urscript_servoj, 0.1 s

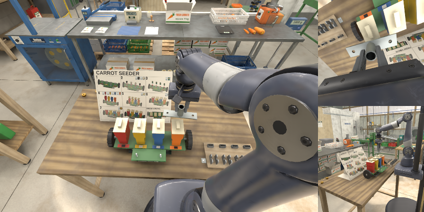R joints -13 11 97 0 72 19, 398 78 256, -1 -1 -100, 10 100 -1, 27. Torso joints 534. Base. Camera 18 156 716, 65 2 -76, 4 -100 0
servoj([-0.2272, 0.1853, 1.7013, -0.0049, 1.2620, 0.3267])
rq_move(194)
set_torso([0.534])
set_base([0.000, 0.000, 0.0000])

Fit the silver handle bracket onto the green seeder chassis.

servoj([-0.3681, 0.1109, 1.7443, -0.0044, 1.2943, 0.4411])
rq_move(255)
